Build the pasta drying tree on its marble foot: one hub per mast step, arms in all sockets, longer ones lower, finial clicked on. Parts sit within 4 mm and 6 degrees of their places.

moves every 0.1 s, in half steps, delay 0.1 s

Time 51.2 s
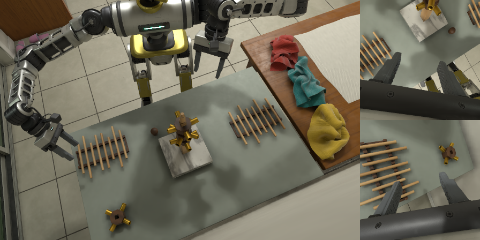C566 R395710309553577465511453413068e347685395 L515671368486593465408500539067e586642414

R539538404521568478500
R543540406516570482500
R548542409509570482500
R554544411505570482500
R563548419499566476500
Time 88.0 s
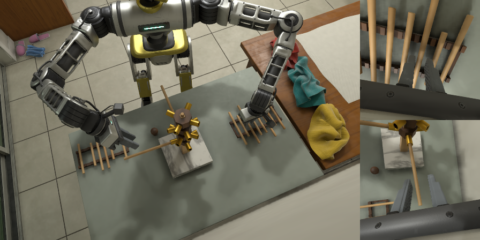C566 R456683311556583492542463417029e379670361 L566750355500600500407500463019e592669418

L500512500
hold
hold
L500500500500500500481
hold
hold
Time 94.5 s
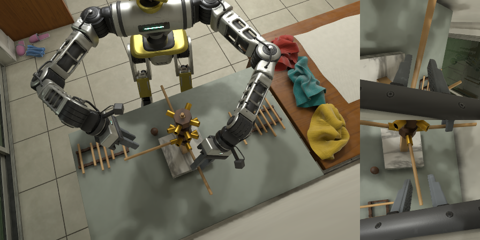C566 R456683311556583492542463417029e379670361 L505706295442571460428432485030e567671382

L529468521
L541464526502502501500
Re500500500 L558476536510502499500e533482530
L578500552520502494500
L592524565527504491489
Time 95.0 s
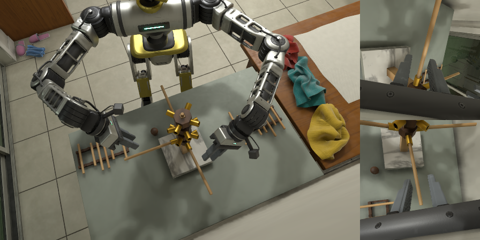C566 R456683311556583492542463417029e379670361 L517699303442573464427434482030e574667388

L594542571530504490500
Re500502500 L595552574530502486500e532502539
L594556576531502484500e528498539
R500498500 L593558578531504484500e524502537
L592560579530504483500
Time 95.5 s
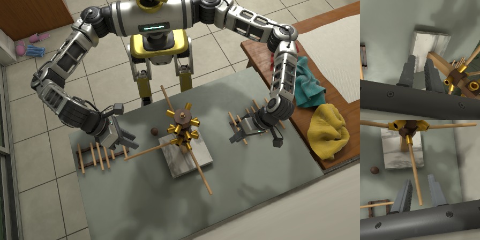C566 R456683311556583492542463417029e379670361 L540709321450585484421447469019e583667400

L593560578529504480500
L593560578530504479500
L594558576531504477500
L597556575532506475500e508500514
L591552569529508476500
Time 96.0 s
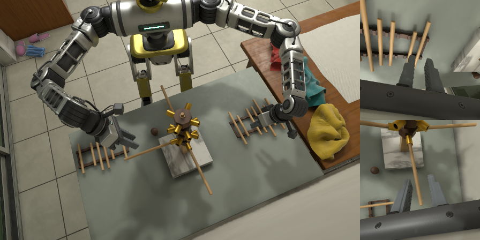C566 R456683311556583492542463417029e379670361 L568727344468594514412476460019e588670408

L586546562527508477500
L569542548522506481500
L544532532513506487500
L520520517507504493500
L508508505
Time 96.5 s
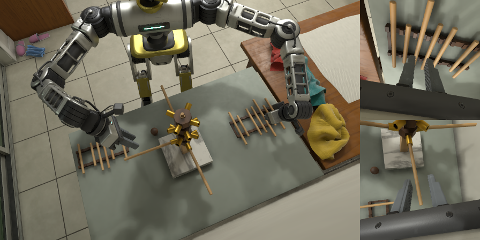C566 R456683311556583492542463417029e379670361 L586738358485593534407499463019e589671409

hold
hold
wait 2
L495518508499500497500
L490538515
L491548518
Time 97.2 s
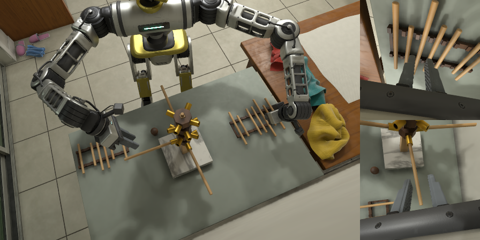C566 R456683311556583492542463417029e379670361 L586740359487593534407500463019e589672410

L494548517
L495538516
L496524510
L500512504
hold
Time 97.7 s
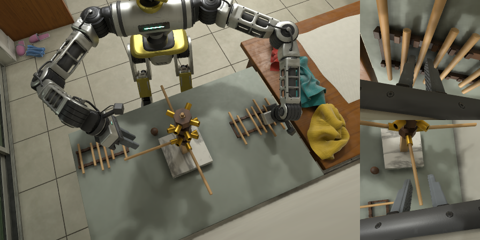C566 R456683311556583492542463417029e379670361 L585751363487593535407501463019e590676412

hold
L500500500500502500481
hold
L498500499500500500500
hold
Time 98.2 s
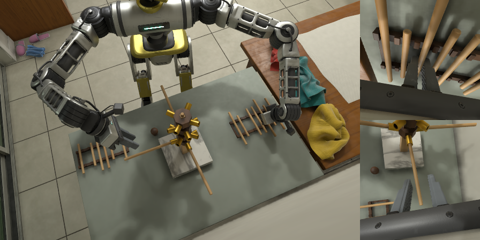C566 R456683311556583492542463417029e379670361 L585752363487593535407501464009e590676412

hold
hold
L500480500
L498460499500498500500e505480510
L489452495499486494500e506476506
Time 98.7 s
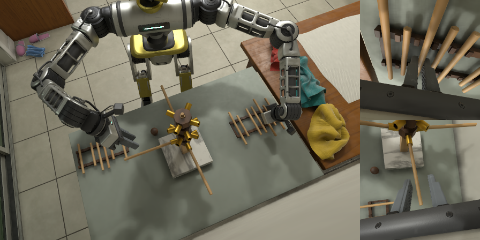C566 R456683311556583492542463417029e379670361 L584750363487593535407501463009e590675412

L474454488499472490500
L455454478499456487500
L438454470497440486500
L428450464495432490500
L423444461493428493500
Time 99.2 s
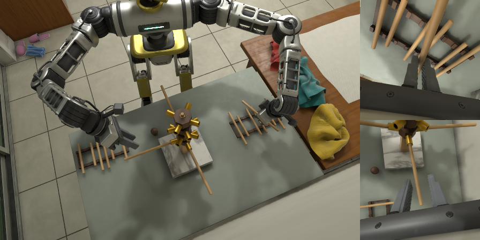C566 R456683311556583492542463417029e379670361 L573736358485595527429508430009e591670413

L420436459493428496500
L420430459494428498500e495476490
L421426464496430500500e492468486
L424424466497430498500
L429428470498432496500
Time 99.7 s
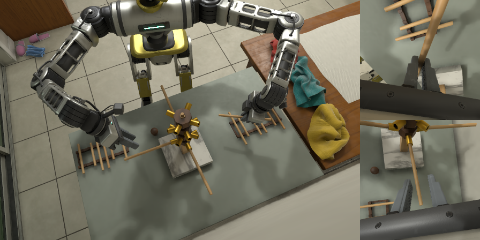C566 R456683311556583492542463417029e379670361 L551717347477597507489505401009e590664411

L433434475497438493500
L442452480496448491500
L447470483496462491500
L457490485497480493500
L468502487
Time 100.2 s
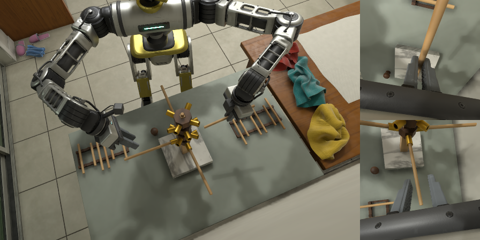C566 R456683311556583492542463417029e379670361 L535703341484599494535500406009e585658404

L483506494
L494502498499500502500
hold
hold
hold
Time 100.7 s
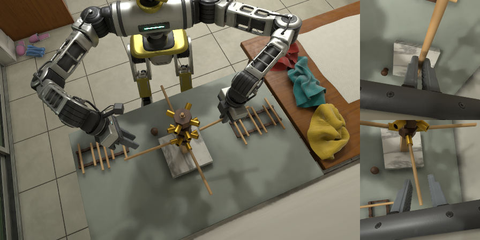C566 R456683311556583492542463417029e379670361 L531704339484598493537499407009e583657401

L498500499501496498500
L494500498501494498500
L491500499
L490502496
L490502496
L490502496
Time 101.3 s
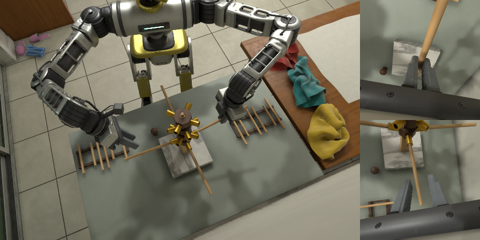C566 R456683311556583492542463417029e379670361 L530704339485599493539499408009e582657399

L490502496
L490502496e494492494
L490502496
L490502496
L492504495
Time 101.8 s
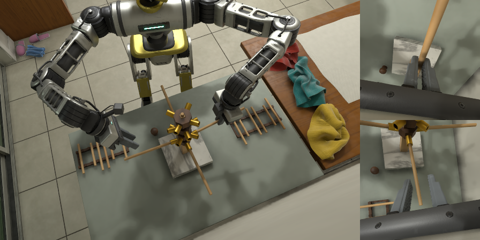C566 R456683311556583492542463417029e379670361 L527705338485599493539500408009e581656398

L492502495
L490502496
L492502497
L492502497
L490502496
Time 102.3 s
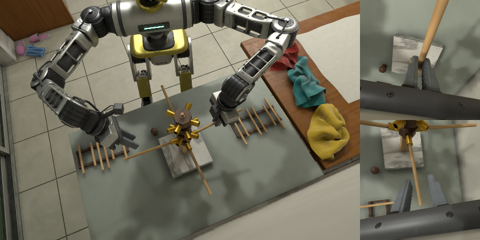C566 R456683311556583492542463417029e379670361 L525706337485599493539500408009e579656396

L490502496
L492502497
L497500498
hold
hold
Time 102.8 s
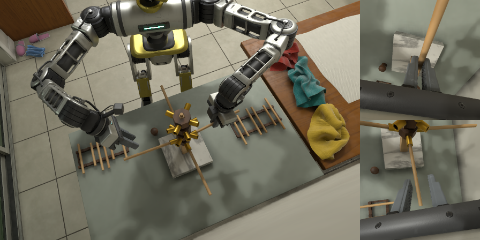C566 R456683311556583492542463417029e379670361 L523706336485599493539500408009e578656394

hold
L500500500500500500521
hold
hold
hold
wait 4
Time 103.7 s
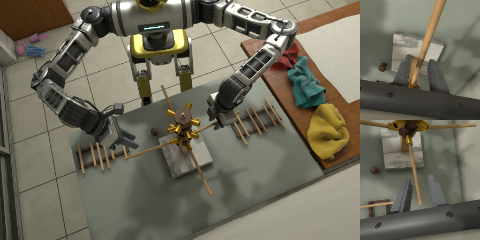C566 R456683311556583492542463417029e379670361 L523706336485599493539500408030e578656394

L502490501
L503470502
L509452501
L512448496500504500500
L521460482499516502500
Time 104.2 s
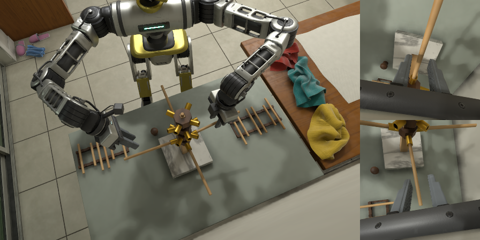C566 R456683311556583492542463417029e379670361 L524700336485599493539500408030e578654395

L532486461499532502500
L544516450500546500489
L549542453502558501500e483518478
L554562468502566501500
L555576485504570500500
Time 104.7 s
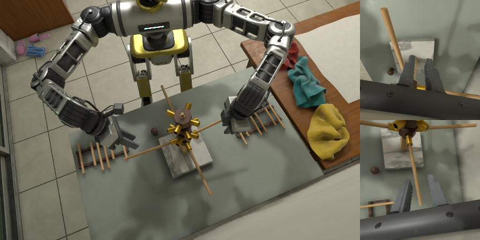C566 R456683311556583492542463417029e379670361 L533699326482598499506500400019e575656391

L552584504509572501500
L552588523511574502500
L551586539510576506500
L547582553511576512500e514532511
L539572562512572515500e519526522
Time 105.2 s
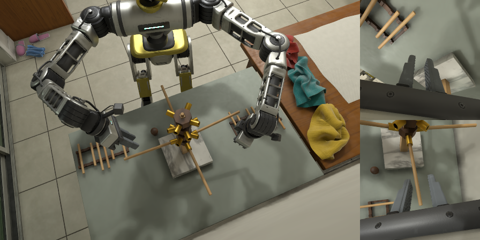C566 R456683311556583492542463417029e379670361 L546720328485597517446507416019e574667389

L530558564509564515500e523524527
L522544554508548514500
L512532538502530511500
L503520521500516507500
L502508508
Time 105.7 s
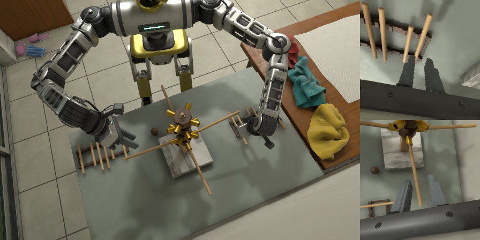C566 R456683311556583492542463417029e379670361 L555736344487593534409502459019e579673395

hold
hold
hold
L496518507
L493536515
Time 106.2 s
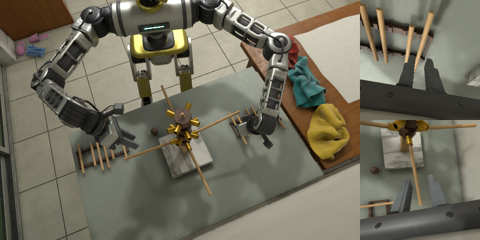C566 R456683311556583492542463417029e379670361 L555738346486593534407500463019e580673395

L494546517
L492546516
L493536515
L496524510501500498500
L498512506
